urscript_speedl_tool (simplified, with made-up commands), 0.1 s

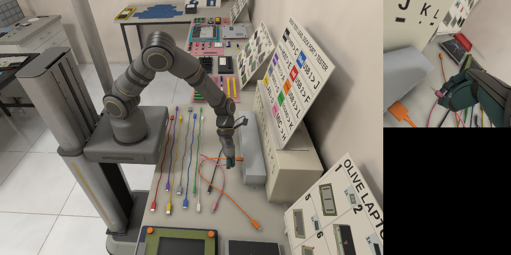R 109 700 561, 4 100 0, -4 0 -100, 5, tips 12 31 104, 20 48 105, 4 48 104. Base. Camera 776, -4 67 74, 100 5 0

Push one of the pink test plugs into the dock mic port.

speedl(in_tool([0.034, 0.024, 0.098, -0.03, 0.02, 0.04]), a=5)
rq_move(255)
set_thumb([0.000, 0.000, 0.000])
set_index([0.000, 0.000, 0.000])
set_middle([0.000, 0.000, 0.000])
set_base([0.000, 0.000, 0.00])
